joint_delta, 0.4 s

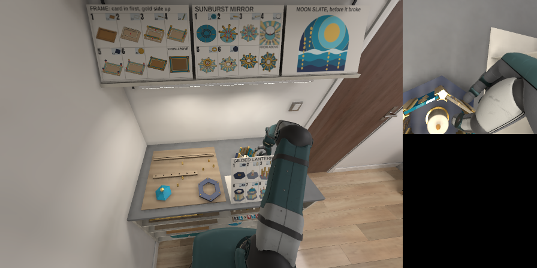R joints 24 54 77 46 94, 636 -216 959, 31 52 -80, -35 -72 -60, 11, tips 15 28 125, 15 65 126, 7 43 74. Torso joints 748. Base. Camera 23 174 1706, 74 1 -68, 1 -100 0

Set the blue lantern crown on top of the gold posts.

R500485501514500500t500500501i500500500m500500499 B500500500
